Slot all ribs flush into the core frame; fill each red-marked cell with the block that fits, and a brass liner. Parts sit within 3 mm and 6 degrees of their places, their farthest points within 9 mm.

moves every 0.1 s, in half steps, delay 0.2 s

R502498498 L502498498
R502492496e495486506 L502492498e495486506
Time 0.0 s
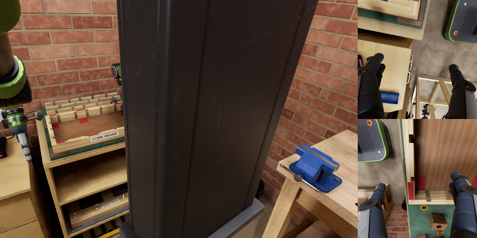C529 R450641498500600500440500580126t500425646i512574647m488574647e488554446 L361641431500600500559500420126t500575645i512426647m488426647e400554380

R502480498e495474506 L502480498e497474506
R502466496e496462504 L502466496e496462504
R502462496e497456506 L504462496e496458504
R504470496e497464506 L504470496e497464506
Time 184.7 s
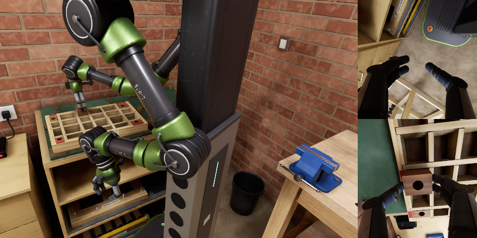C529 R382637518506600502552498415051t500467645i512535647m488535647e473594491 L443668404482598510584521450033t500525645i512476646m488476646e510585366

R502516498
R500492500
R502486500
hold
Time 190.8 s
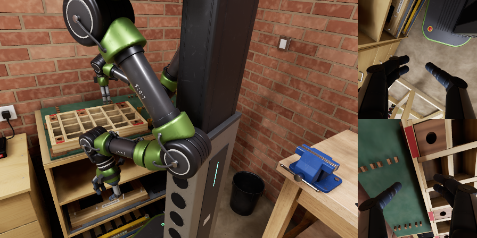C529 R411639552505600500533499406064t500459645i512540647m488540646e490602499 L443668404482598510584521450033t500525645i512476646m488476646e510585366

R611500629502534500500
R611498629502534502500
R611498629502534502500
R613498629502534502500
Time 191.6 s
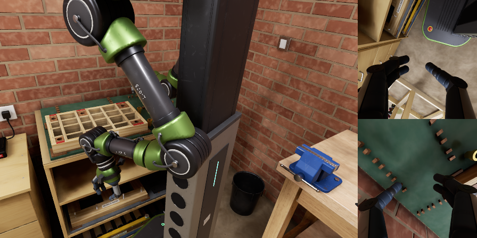C529 R447639594503600499495499400064t500459645i512540647m488540646e499601513 L443668404482598510584521450033t500525645i512476646m488476646e510585366

R611498629502534502500
R611498629502534502500
R613498627502534502500
R613498627502532502500
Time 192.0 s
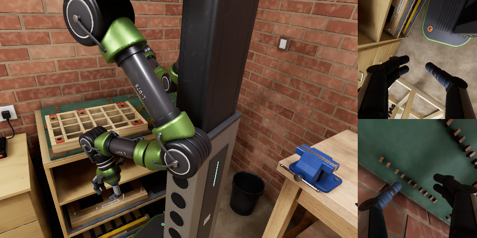C529 R464639615502600499476499403064t500459645i512540647m488540646e501597525 L443668404482598510584521450033t500525645i512476646m488476646e510585366

R613498627502532502500
R611498627502530500500
R607504624502524500500
R598512612502516500500
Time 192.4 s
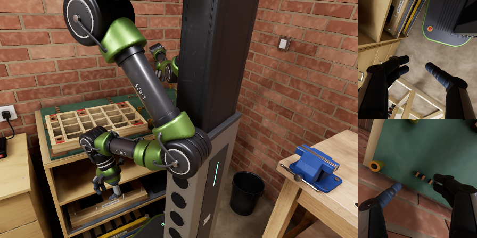C529 R484639639500600499458499409064t500459645i512540647m488540646e504588540 L443668404482598510584521450033t500525645i512476646m488476646e510585366

R575528582
R548538550502504500500
R522532522
R507518507
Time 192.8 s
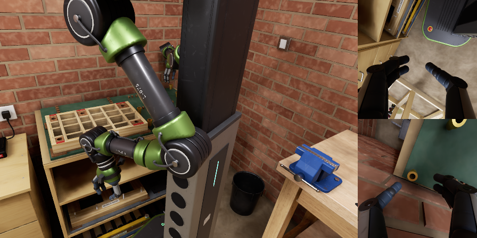C529 R496644652500600499453499412064t500459645i512540647m488540646e507576554 L443668405482598510584521450033t500525645i512476646m488476646e510585366

hold
R500500498502500500500
hold
hold
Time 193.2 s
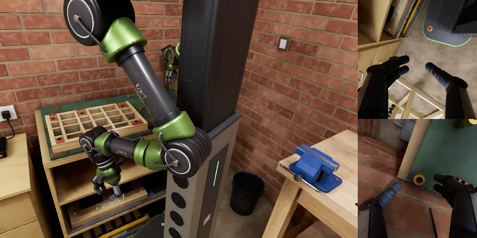C529 R497646653500600499453500412064t500459645i512540647m488540646e507574555 L443668404482598510584521450033t500525645i512476646m488476646e510585366

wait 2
R500496494
hold
R500496494
hold
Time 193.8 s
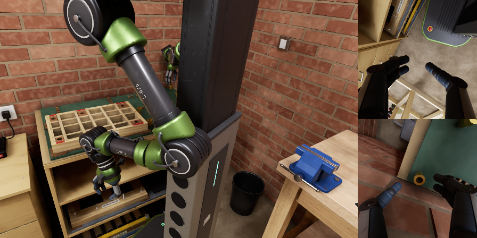C529 R496646653500600500453500412064t500459645i512540647m488540646e507575555 L443668404482598510584521450033t500525645i512476646m488476646e510585366

hold
R500508496t500504500i500496500m500496500
R500518494t500505500i500495500m500495500
R500526494t500505500i500495500m500495500
R498526496t500505500i500495500m500495500
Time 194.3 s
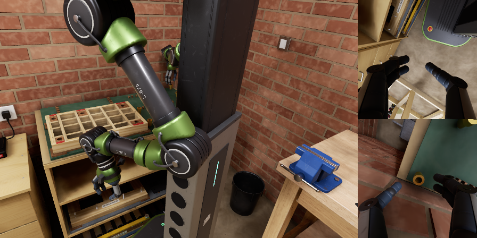C529 R496647653500600499453500412059t500461645i512538647m488538646e507575555 L443668404482598510584521450033t500525645i512476646m488476646e510585366

R500522496t500505500i500495500m500495500
R500516498t500505500i500495500m500495500
R500510498t500505500i500495500m500495500
Rt500505500i500495500m500495500
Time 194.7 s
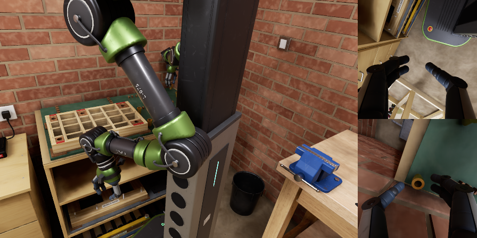C529 R496651653500600499453500412048t500467645i512532647m488532647e507574556 L443668404482598510584521450033t500525645i512476646m488476646e510585366

Rt500505500i500495500m500495500
Rt500505500i500494500m500495500
Rt500505500i500494500m500495500
Rt500505500i500494500m500495500
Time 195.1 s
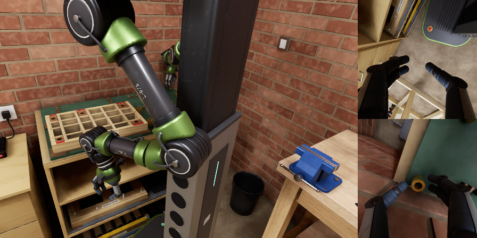C529 R496652653500600500453500412037t500473645i512526647m488527647e507573556 L443668404482598510584521450033t500525645i512476646m488476646e510585366

Rt500505500i500494500m500495500
Rt500505500i500494500m500495500
Rt500505500i500494500m500495500
Rt500505500i500494500m500495500
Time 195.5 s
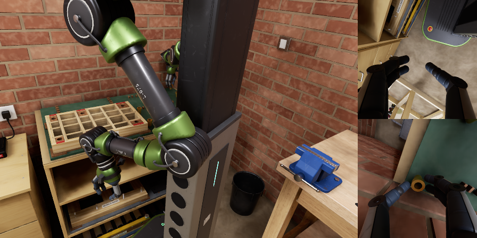C529 R496652653500600500453500412026t500478645i512520647m488522647e507573556 L443668404482598510584521450033t500525645i512476646m488476646e510585366

Rt500499500i500499500m500495500
Rt500501500i500498499m500499500
Rt500514495i500489496m500491497
Rt500527487i500480491m500483492
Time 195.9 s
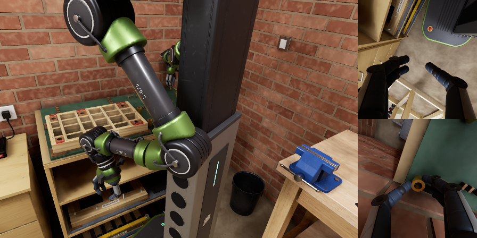C529 R496652653500600500453500412021t500479646i512517647m488517647e507573556 L443668404482598510584521450033t500525645i512476646m488476646e510585366

Rt500534480i500473487m500475488
R502494498t500531482
R502482498i500472486m500473487
R500464496t500528485i500474487m500471486
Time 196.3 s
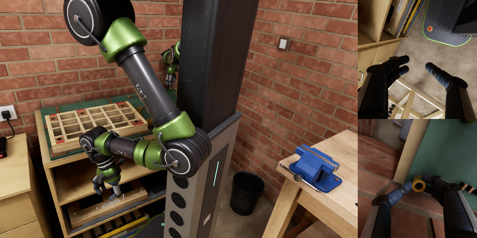C529 R496652653500600500453500412015t500485643i512515646m488518647e507573556 L443668404482598510584521450033t500525645i512476646m488476646e510585366

R495434490
R484408479
R462400451500498500500
R435408421500496500500
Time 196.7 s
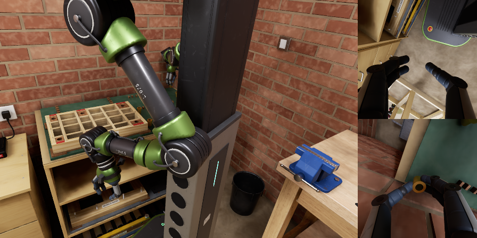C529 R496644652500600500453500412014t500485643i512514646m488518647e507577553 L443668404482598510584521450033t500525645i512476646m488476646e510585366

R415436393498494500500
R401462378498492500500
R397482372496490502500
R393494370496490502500
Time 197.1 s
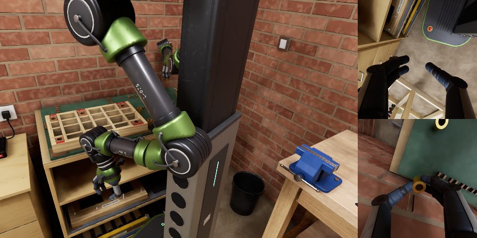C529 R484632638500600500455500411014t500485643i512514646m488518647e504587541 L443668404482598510584521450033t500525645i512476646m488476646e510585366

R393498370496490502500
R393500368498490500500
R393498368498488500500
R393498368496488500500
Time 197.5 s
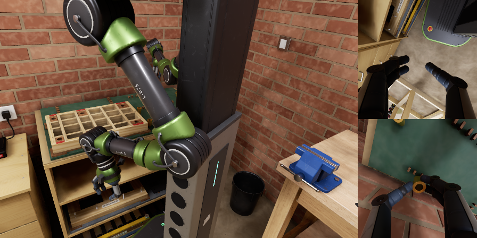C529 R467631618500600499460499408014t500485643i512514646m488518647e500595528 L443668404482598510584521450033t500525645i512476646m488476646e510585366

R393498370496488500500t500527486i500475488m500470485
R395498370496490502500
R395500370498490502500
R395498370498490502500
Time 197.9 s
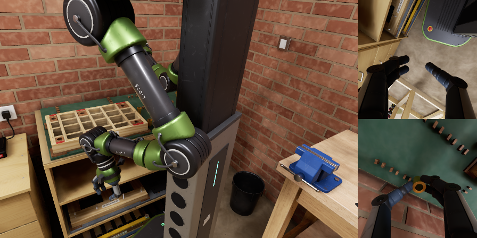C529 R449631597500600498466498406014t500485643i512514646m488518647e496599518 L443668404482598510584521450033t500525645i512476646m488476646e510585366

R395500370496490500500
R395498372496490500500
R395498372496490500500
R395498372498490502500
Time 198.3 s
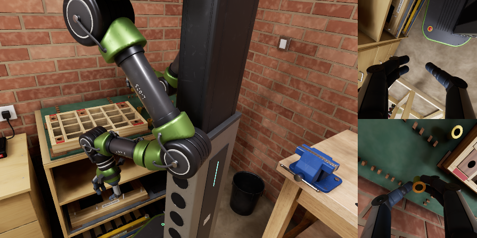C529 R434631579499600497471497404014t500485643i512514646m488518647e491600510 L443668404482598510584521450033t500525645i512476646m488476646e510585366

R395498370496488502500
R395498370496488502500
R395498370496488500500t500524488i500479490m500472486
R395498370498490500500t500527486i500476488m500470484
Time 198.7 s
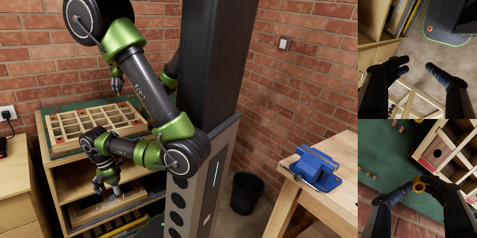C529 R415632556499600495477495403014t500485643i512514646m488518647e485599504 L443668404482598510584521450033t500525645i512476646m488476646e510585366

R395498372498490500500
R397500372498492502500
R401504378498492502500
R408510385
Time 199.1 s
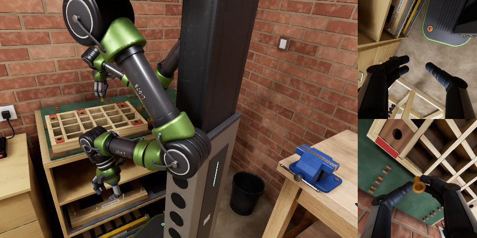C529 R399632538500600494482494402014t500485643i512514646m488518646e475595498 L443668404482598510584521450033t500525645i512476646m488476646e510585366

R430522411
R453532442
R477528470498500500500
hold
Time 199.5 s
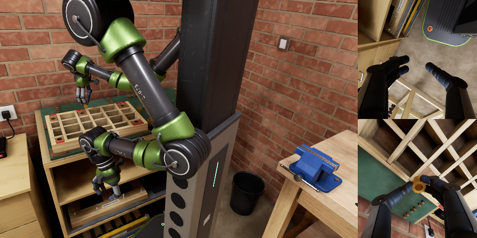C529 R385634521500600494485494401014t500485643i512514646m488518646e467590493 L443668404482598510584521450033t500525645i512476646m488476646e510585366

R500506496t500525488i500478490m500472486
Rt500519492i500483492m500476488
Rt500518493i500484493m500477489
hold
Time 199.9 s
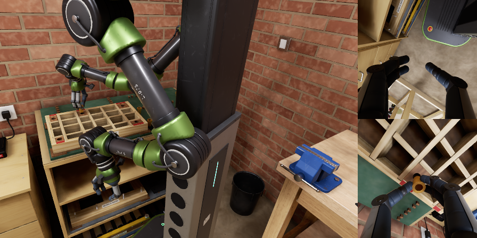C529 R383637518500600493485493401014t500484644i512513646m488518646e466589492 L443668404482598510584521450033t500525645i512476646m488476646e510585366

Rt500520492i500485494m500478490
hold
R504498504
hold
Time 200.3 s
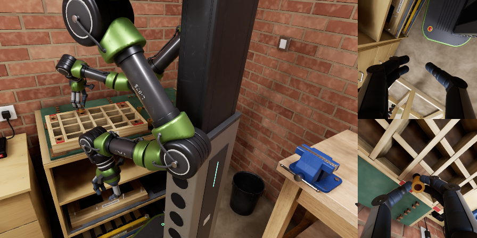C529 R383637518499600493485493401015t500483645i512513646m488517646e466589492 L443668404482598510584521450033t500525645i512476646m488476646e510585366

hold
hold
hold
R504500500502500500500
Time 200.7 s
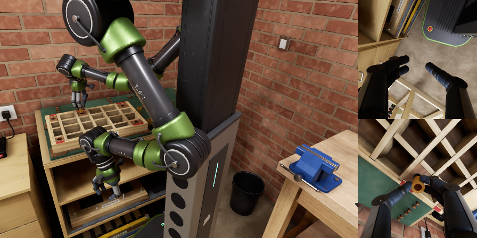C529 R383637519499600493485493401015t500483645i512513646m488517646e466589492 L443668404482598510584521450033t500525645i512476646m488476646e510585366

R506502498506500501500
R508502495510500501500
R507502493512500501500
R506504496
R504508498506500500500
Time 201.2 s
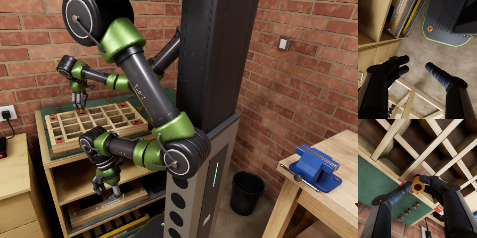C529 R384638518499600498485498401015t500483645i512513646m488517646e467590491 L443668404482598510584521450033t500525645i512476646m488476646e510585366

R504510500
R504512500
R504512500
R504514500
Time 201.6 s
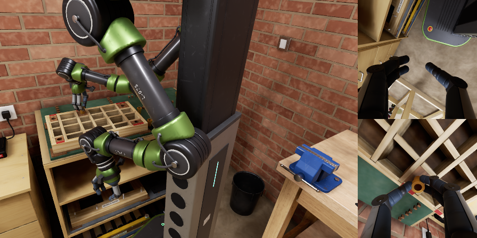C529 R384640518499600500485500401015t500483645i512513646m488517646e467591490 L443668404482598510584521450033t500525645i512476646m488476646e510585366

R506518500t500524489i500484493m500476489
R506520501t500527486i500481491m500474487
R504522502t500530484i500479490m500472485
R504524502
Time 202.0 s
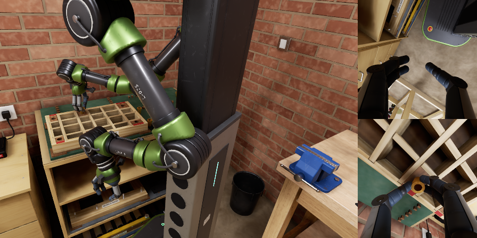C529 R384641518499600500485500401014t500483644i512513645m488517645e468591490 L443668404482598511584521450033t500525645i512476646m488476646e510585366

R504522502t500527486i500486494m500469484
R502522500i500494498m500466483
R502498500
Ri500497499m500465482
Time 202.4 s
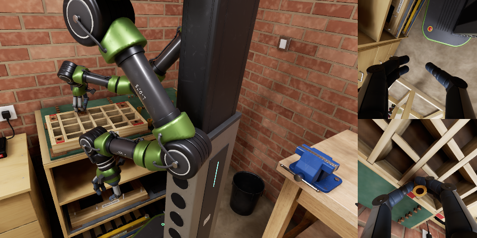C529 R385643518499600500485500401007t500487643i512502641m488520646e468591490 L443668404482598511584521450033t500525645i512476646m488476646e510585366

Rt500519491i500490495
Ri500489494m500467483
hold
Rt500520490
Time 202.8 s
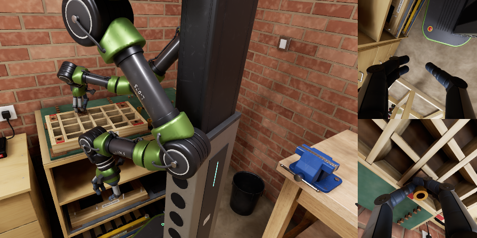C529 R384643518500600500485500401000t500491642i512498640m488517645e468591490 L443668404482598510584520450033t500525645i512476646m488476646e510585366

hold
hold
hold
R500498502t500519490i500491495m500469483
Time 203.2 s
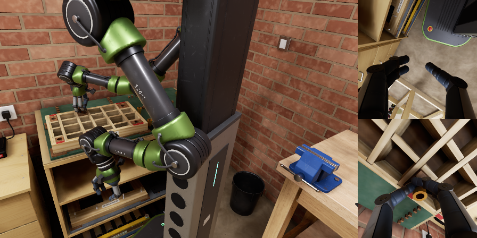C529 R385642518500600500485500401000t500494641i512498640m488510643e468591490 L443668404482598510584521450033t500525645i512476646m488476646e510585366

R500500504t500520488i500491496m500484494
R500500504t500515491i500493497m500495500
Rt500511493i500496498m500498501
R502500502t500495505i500505506m500513507
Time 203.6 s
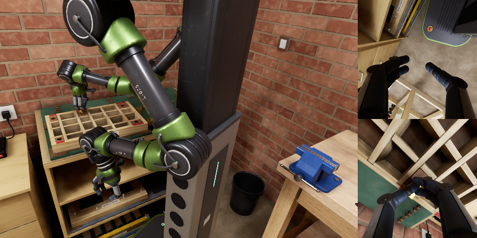C529 R384641518499600500485500401000t500497640i512499641m488501640e468591490 L443668404482598511584521450033t500525645i512476646m488476646e510585366

R504500502i500505505
hold
Rt500499503i500501502
R502504502t500506497i500493497m500491497
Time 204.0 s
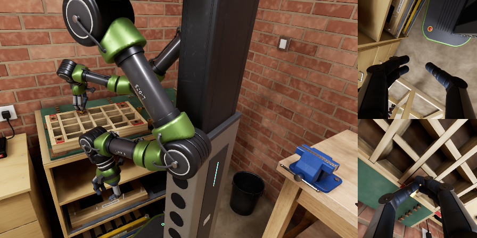C529 R385640518499600500485500401000t500495643i512504646m488512646e468591490 L443668404482598510584521450033t500525645i512476646m488476646e510585366

Rt500518489i500483491m500480491
Rt500526480i500475485m500473486
Rt500524483i500477486m500479489
Rt500518488i500482490m500484492
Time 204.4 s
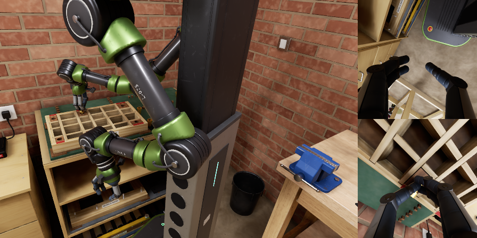C529 R384641518499600500485500401000t500502640i512499644m488504643e468591490 L443668404482598510584521450033t500525645i512476646m488476646e510585366

R502498500t500512493i500487493m500488495
Rt500509495i500490495m500492497
Rt500506497i500493496m500494498
Rt500503499i500496498m500497499
Rt500499501i500498499m500500501
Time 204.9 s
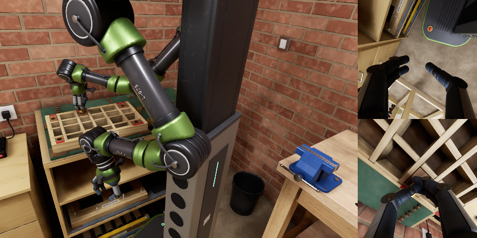C529 R384640518499600500485500401000t500501641i512500644m488505644e468591490 L443668404482598510584521450033t500525645i512476646m488476646e510585366

Rt500496503i500501501m500503501
R502494500t500494503i500503502m500504502
R502488500t500494502i500503501
R502474500t500495502m500502501
R504460500
R502450500
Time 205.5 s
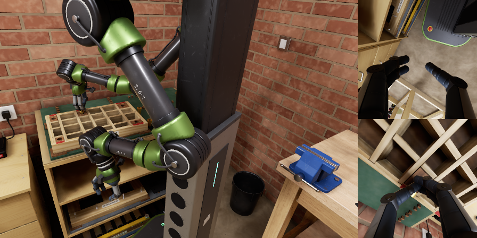C529 R384639518500600500485500401000t500499642i512501645m488508646e467591490 L443668404482598510584521450033t500525645i512476646m488476646e510585366

R504446500t500495502i500503501m500499500
R502458500t500495501
R502474500i500504501
R502488500t500495501
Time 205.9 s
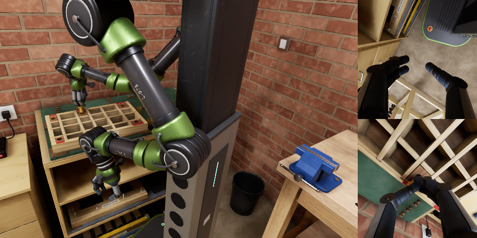C529 R384631518499600500485500401000t500498642i512501645m488508646e467590490 L443668404482598510584521450033t500525645i512476646m488476646e510585366

Rt500495502
Rt500495502i500505502
Rt500494502
R504498500500502504500i500506502m500501500
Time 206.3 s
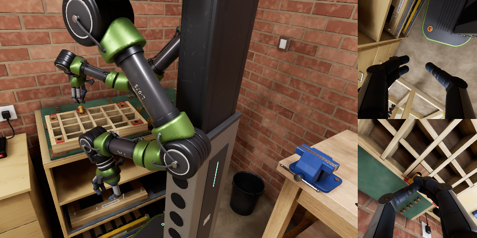C529 R384630518499600500485500401000t500497641i512501645m488507646e466590491 L443668404482598510584521450033t500525645i512476646m488476646e510585366

R504496500501508514500t500486503i500514503m500507501
R506496500502516528500t500474503i500526503m500518501
R508496499502526546500t500471501i500530501m500524500
R508498499501534558500t500479501
R508498501496544567500i500513499
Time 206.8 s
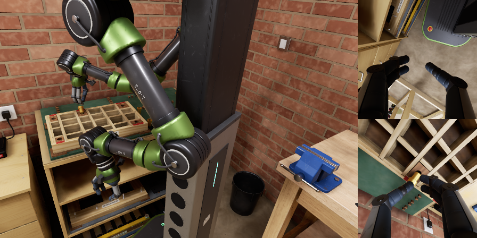C529 R384630518487599501478499402031t500474645i512523648m488521647e471593490 L443668404482598510584521450033t500525645i512476646m488476646e510585366

R508498501490552567500t500497500i500504499m500505500
R506498501481560560500
R506498501472566552500t500501500
R502498502463570543500
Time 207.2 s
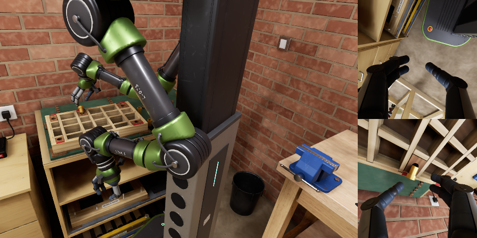C529 R384629518451587506453479414053t500464645i512535647m488532646e485601489 L443668404482598510584521450033t500525645i512476646m488476646e510585366

R502500502457572538500i500499500
R500498502455572532500
R502500502450572526500t500501500
R500498502448570522500i500499499
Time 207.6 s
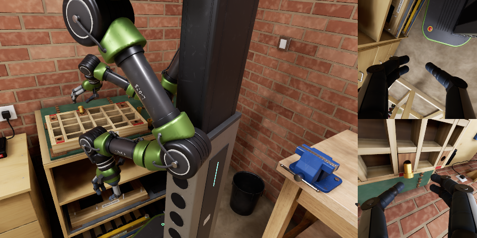C529 R384629519436577510432450446052t500465645i512534647m488533647e489603489 L443668404482598510584521450033t500525645i512476646m488476646e510585366

R500498502445570519500
R498498502443570517500t500501501
R500498504443570515500
R500498504443570515500
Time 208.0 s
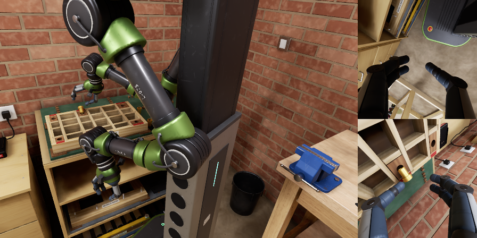C529 R383629519433573513426433493050t500466645i512533646m488533647e488602491 L443668404482598510584521450033t500525645i512476646m488476646e510585366

R500498504443570515500
R500500502443570515500
R500500502441570513500
R500500502441570511500
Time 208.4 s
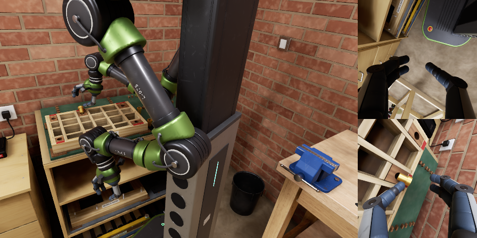C529 R383629519433572517439433542050t500466646i512533646m488533647e489602494 L443668404482598510584521450033t500525645i512476646m488476646e510585366

R498498502443570509500
R498498502442570503500
R498498502444572497500
R496498502443572491500
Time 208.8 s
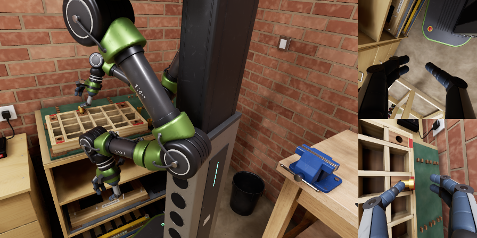C529 R383629520437575519466451580050t500466646i512533646m488533647e490603496 L443668404482598510584521450033t500525645i512476646m488476646e510585366

R496498502445572485500
R496498502448570476500
R496498500449570470500
R496498500453570466500
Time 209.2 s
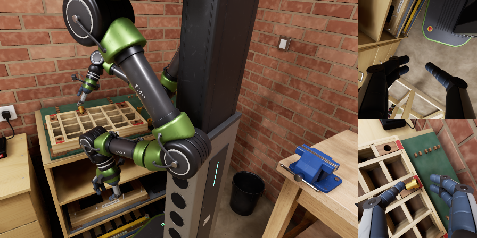C529 R382629521452586517499480598050t500466646i512533646m488533647e487601498 L443668404482598510584521450033t500525645i512476646m488476646e510585366

R496498500457572463500
R496498502463574463500
R496498502469576464500
R498500500475580470500
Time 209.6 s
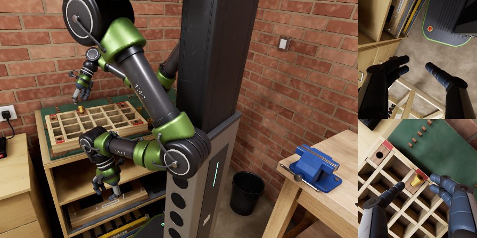C529 R382630521476597510537500593050t500466646i512533646m488533647e480597501 L443668404482598510584521450033t500525645i512476646m488476646e510585366

R498502500482584475500
R500502498489584485500
R500504498495580492500
R502514498498562498500
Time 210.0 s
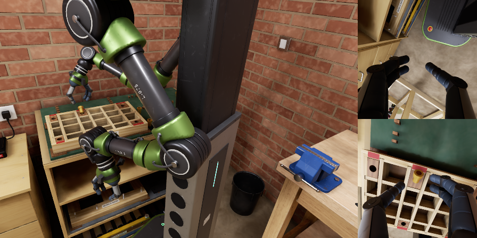C529 R381630521494600506574500567050t500466646i512533646m488533647e477595501 L443668404482598510584521450033t500525645i512476646m488476646e510585366

R502520500500542500500
R502518500500522500500
hold
hold
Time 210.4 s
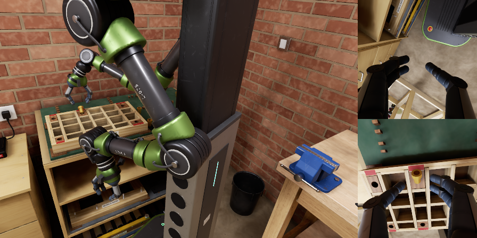C529 R381633521496600507587500548050t500466646i512533646m488533647e479597499 L443668404482598510584521450033t500525645i512476646m488476646e510585366

hold
hold
R502506500t500506499i500496500m500495500
R502514500
R500524502t500505500i500496500m500495500
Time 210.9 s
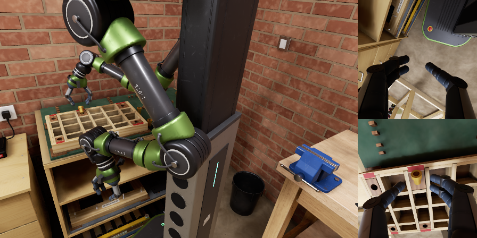C529 R381634521496600507588500547046t500469645i512532646m488531647e479597499 L443668404482598510584521450033t500525645i512476646m488476646e510585366

R500530502500498500500t500504500i500496500m500495500
R500534502t500504500i500496500m500495500
R500534502t500505500i500496500m500495500
R500528502t500505500i500496500m500495500
